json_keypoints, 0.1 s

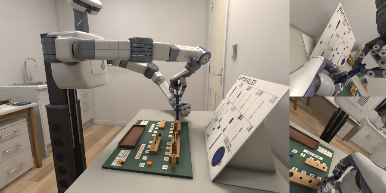R 543 32 965, 0 -1 -100, -98 18 0, 11, tips 15 33 124, 24 59 126, 6 59 125, -10 40 66, -22 39 59. L 546 36 887, -39 -92 0, -92 39 0, 9, tips 15 -35 125, 24 -58 125, 6 -59 125, -10 -43 56, -22 -41 51. Base. Camera 570 -825 1121, -22 96 -18, 97 22 -3
{"right": {"points": [544.0, 32.3, 1084.9, 558.7, 28.8, 964.9, 528.2, 34.3, 965.0], "thumb": [14.7, 33.0, 124.0], "index": [23.6, 59.4, 125.6], "middle": [6.2, 58.7, 125.1], "ring": [-10.2, 40.4, 65.7], "little": [-21.7, 39.2, 59.1]}, "left": {"points": [593.0, 146.1, 886.5, 532.6, 41.4, 886.6, 558.9, 30.2, 886.6], "thumb": [15.0, -35.2, 124.7], "index": [23.8, -58.4, 125.4], "middle": [6.2, -59.0, 124.5], "ring": [-10.2, -42.8, 55.6], "little": [-21.9, -41.5, 50.8]}, "base": [0.0, 0.0, 0.000]}

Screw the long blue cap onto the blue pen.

{"right": {"points": [544.0, 32.1, 1084.9, 553.2, 29.3, 964.9, 533.7, 33.5, 964.9], "thumb": [15.6, 39.4, 123.2], "index": [23.0, 55.1, 124.3], "middle": [6.2, 56.7, 123.9], "ring": [-10.2, 40.4, 62.8], "little": [-20.7, 39.2, 57.2]}, "left": {"points": [592.7, 146.3, 886.8, 536.3, 39.9, 886.9, 554.7, 32.0, 886.9], "thumb": [18.3, -58.5, 115.7], "index": [21.4, -45.9, 120.4], "middle": [5.2, -49.5, 119.4], "ring": [-10.5, -42.3, 56.0], "little": [-21.2, -40.6, 51.6]}, "base": [0.0, -0.2, 0.000]}
